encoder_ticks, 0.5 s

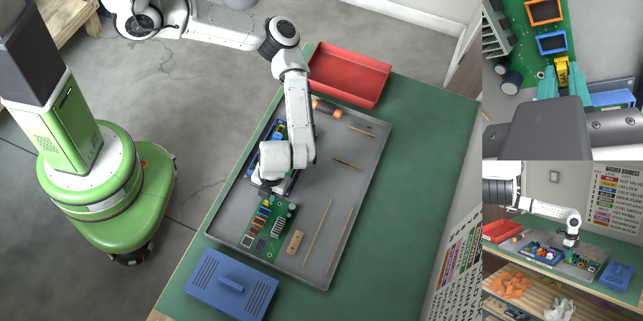R joints -28 68 103 98 -67 -81 29, 705 -190 31, -1 0 -100, -97 23 1, 18. Torso joints 518. Base. Camera 770 -750 1187, -13 49 -86, 97 24 -1
1725,2820,3217,3163,1289,1122,2381,18,518,0,0,2048

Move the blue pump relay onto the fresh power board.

1719,2859,3189,3205,1250,1090,2363,21,518,0,0,2048
